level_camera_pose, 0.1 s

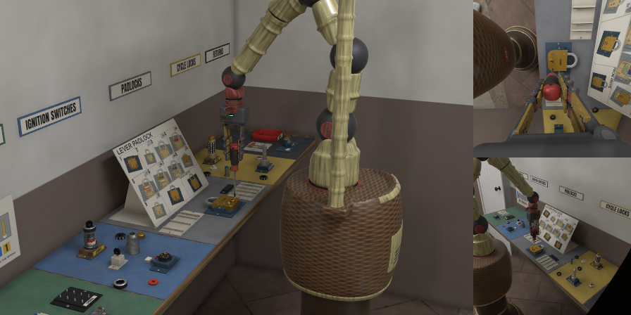R -10 688 1963, 1 100 0, -93 1 36, 31. Base. Camera 892, 0 34 94, 100 0 0
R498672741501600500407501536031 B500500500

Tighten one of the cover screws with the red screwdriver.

R498672741501600500401501490022
